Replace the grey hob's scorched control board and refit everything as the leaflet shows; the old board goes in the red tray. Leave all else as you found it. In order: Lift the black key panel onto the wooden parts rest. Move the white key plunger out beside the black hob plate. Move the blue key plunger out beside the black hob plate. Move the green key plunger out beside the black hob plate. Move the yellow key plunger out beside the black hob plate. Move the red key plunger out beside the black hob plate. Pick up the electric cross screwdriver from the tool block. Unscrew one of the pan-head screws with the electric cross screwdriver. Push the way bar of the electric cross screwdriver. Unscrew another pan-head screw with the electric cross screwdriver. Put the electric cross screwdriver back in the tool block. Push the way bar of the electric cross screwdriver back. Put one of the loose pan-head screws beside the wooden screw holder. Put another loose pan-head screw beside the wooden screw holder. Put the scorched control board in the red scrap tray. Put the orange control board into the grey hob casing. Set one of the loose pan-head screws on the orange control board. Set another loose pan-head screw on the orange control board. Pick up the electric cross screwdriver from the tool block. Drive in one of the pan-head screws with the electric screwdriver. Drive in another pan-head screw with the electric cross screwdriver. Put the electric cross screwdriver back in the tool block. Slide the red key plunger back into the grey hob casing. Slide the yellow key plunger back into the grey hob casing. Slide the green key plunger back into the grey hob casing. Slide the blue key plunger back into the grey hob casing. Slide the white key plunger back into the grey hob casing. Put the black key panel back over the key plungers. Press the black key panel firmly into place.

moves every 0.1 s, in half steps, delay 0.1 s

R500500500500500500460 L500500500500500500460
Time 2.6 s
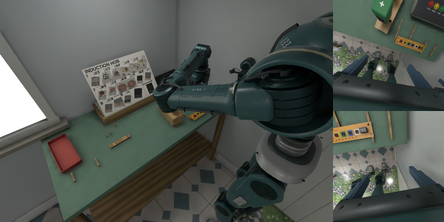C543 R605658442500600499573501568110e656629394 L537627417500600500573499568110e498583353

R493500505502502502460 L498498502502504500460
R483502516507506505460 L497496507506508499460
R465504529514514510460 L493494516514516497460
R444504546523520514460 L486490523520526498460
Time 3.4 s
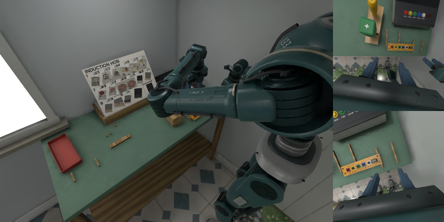C543 R587658457486596526586499551047e647631394 L533624424505597524589485542051e494582347

R418472561534518528460 L483492526534530506500
R415464557534514528466 L485494525536530507500
R415456555534508528500 L486496525538528509500
R414450551534504528500 L490498522538526509500
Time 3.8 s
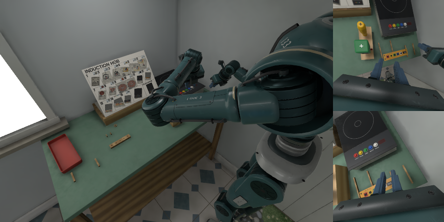C543 R568651470472582550591506541011e638631395 L529622430508588547597483516030e491583339

R415442545534500526500 L492498520539522511500
R416438539536496526500 L495498517539520513500
R417434532535492524500 L499496515539518513500
R417430526534488520500 L498494513540516515500
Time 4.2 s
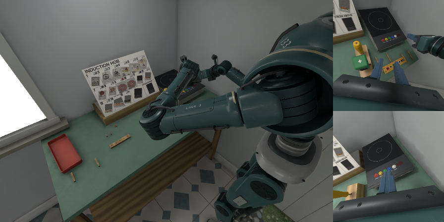C543 R550638480457560568589513544000e630630397 L527622434510572569599491495030e489588330

R419428522536484518500 L498492509540512517500
R421428515537480513500 L499492506540510519500
R423428511538476509500 L497492507537506523500
R426430506540474505500 L495492505534500526500
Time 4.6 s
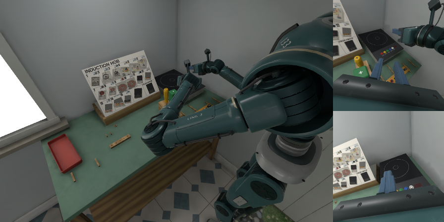C543 R532623484443535574581509558000e623628402 L527620436509549586599508486030e491594321

R429436501541472500500 L493492507530496529500
R431442499542472494500 L494494509526492532500
R432448497541472490500 L494494509523488532500e542550494
R436454494540472486500 L493494507519484533500e544546498
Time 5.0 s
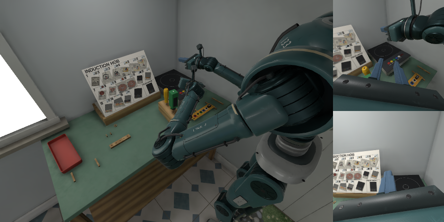C543 R516609484428513568567487573000e621624413 L526619437496531595594532494030e498604316

R433460489537470483500 L493494505515480536500e549546503
R430466483535470481500 L493496503513478536500e550544507
R426474478533470479500 L492496502509474537500e547538511
R421480468530470478500 L491494498505472536500
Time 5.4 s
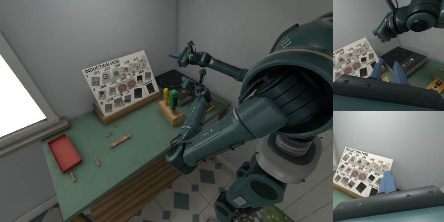C543 R501601481416506553546458578000e618616428 L524618438475517595582556512030e508614316

R419484459524470477500 L491494496501470535500
R417488451520470476500 L489494496496468533500
R421492448518470476500 L491494498492466530500
R427494447519474474500 L492496500487466529500
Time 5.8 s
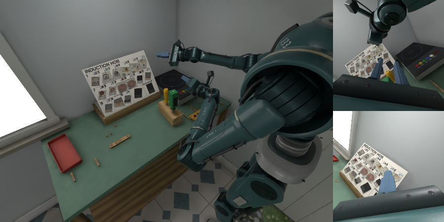C543 R483598472407513535520437575000e610601441 L522617438450508586560575527030e517620321

R436496455523478471500 L492496502483466526500
R447494467529480470500 L490494502478466523500
R464496482533484469500 L493494503473468519500
R479498486535486469500 L493494505471470518500
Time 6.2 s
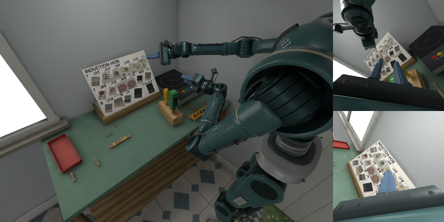C543 R470597463407527524494422562000e598582446 L520616438429509570537589527030e525622331

R488508480532486465500 L494492501469472516500
R493520465529484462500 L494490499466472515500
R498534449523484459500 L493488495466472513500e522482551
R506548436518484456500 L492486491466474513500
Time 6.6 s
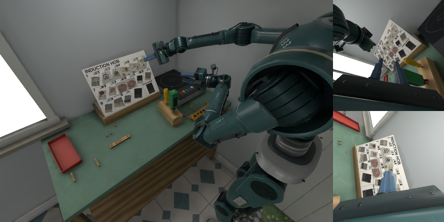C543 R468599458414545523466415540000e591566446 L519614438414514550522597511030e533620342

R518556435514486455500 L494488491474480511500
R527556442510490455500 L497490493481486508500
R529546460507494464500e478484482 L499494496491492504500
R522530477505498475500
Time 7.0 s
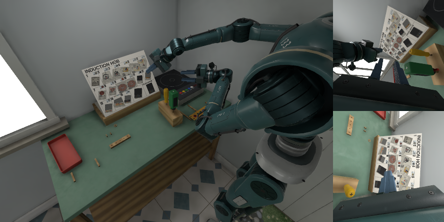C543 R473611445431569521437428527000e585560442 L518611436408515535515599495030e536617350

R515514491503500485500 L498500500500500500500
R506504497
L500500500
R500500500
hold
B501501496
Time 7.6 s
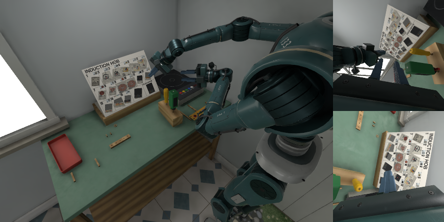C543 R475614444437574523430433526000e583558440 L518611436407515534514599495030e536616351

B504505486
B508510471
B512514458
B516517446
